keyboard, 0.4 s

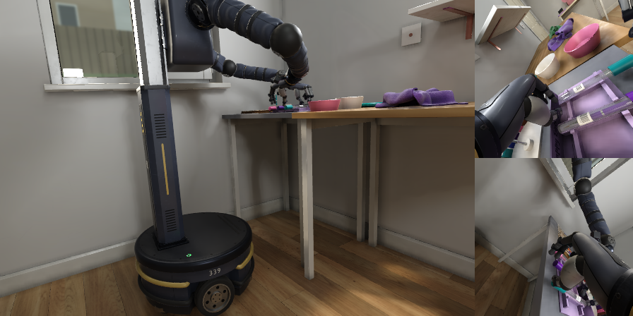R 188 -18 1312, -3 87 49, -53 -42 73, 36, tips -5 20 121, 24 71 125, 6 71 125, -10 40 66, -21 39 59. L 353 -6 1424, 24 95 -19, -63 30 72, 5, tips 15 -32 124, 16 -59 125, 7 -43 74, -10 -40 66, -22 -39 59. Base. Camera 807, -1 17 98, 100 6 0

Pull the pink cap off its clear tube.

R> d2 r30 w1 x2 thumb 11 1 1 L> d1 r26 z2 index 0 -2 -1
